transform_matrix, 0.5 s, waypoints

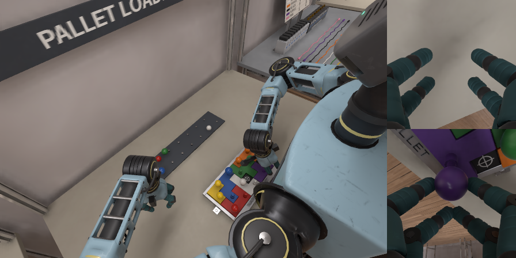R 184 -139 940, -22 -37 -91, 86 -51 0, 30, tips 19 -23 131, 19 23 131, -19 7 129, -19 -4 129. L 375 263 1009, 0 0 -100, -58 -81 0, 40, tips 18 28 131, 19 -28 131, -19 -28 131, -19 28 131. Base. Camera 92 326 1651, 49 -43 -76, -73 -68 -8
right matrix: 0.467 0.857 -0.216 0.184 0.776 -0.514 -0.366 -0.139 -0.425 0.003 -0.905 0.940; gripper: 0.030; thumb: 0.019 -0.023 0.131; index: 0.019 0.023 0.131; middle: -0.019 0.007 0.129; ring: -0.019 -0.004 0.129
left matrix: 0.812 -0.584 0.001 0.375 -0.584 -0.812 0.001 0.263 0.000 -0.002 -1.000 1.009; gripper: 0.040; thumb: 0.018 0.028 0.131; index: 0.019 -0.028 0.131; middle: -0.019 -0.028 0.131; ring: -0.019 0.028 0.131
base: 0.000 0.000 0.000

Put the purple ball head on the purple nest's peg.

right matrix: 0.467 0.857 -0.217 0.185 0.776 -0.515 -0.364 -0.138 -0.423 0.001 -0.906 0.936; gripper: 0.015; thumb: 0.019 -0.014 0.129; index: 0.019 0.009 0.127; middle: -0.019 -0.004 0.124; ring: -0.019 0.006 0.124
left matrix: 0.812 -0.584 0.001 0.375 -0.584 -0.812 0.001 0.264 0.000 -0.002 -1.000 1.009
